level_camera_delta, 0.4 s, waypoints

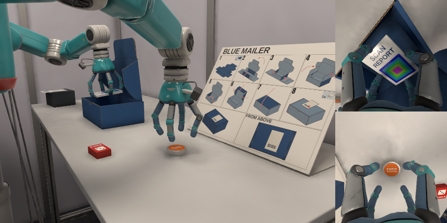R 19 187 632, 0 100 1, -95 0 30, 69, tips 0 -41 123, 41 0 123, 0 41 124, -41 0 123. L -240 135 1026, 8 100 5, -54 0 84, 68, tips 0 45 123, 57 0 123, 0 -37 123, -56 0 124. Base. Camera 244, 0 21 98, 100 2 0

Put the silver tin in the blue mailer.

R499512500500501500499t500500500i500500500m500500500r500500500 L506531503500500500485t500486498i471503498m504524493r526503498 B500500500
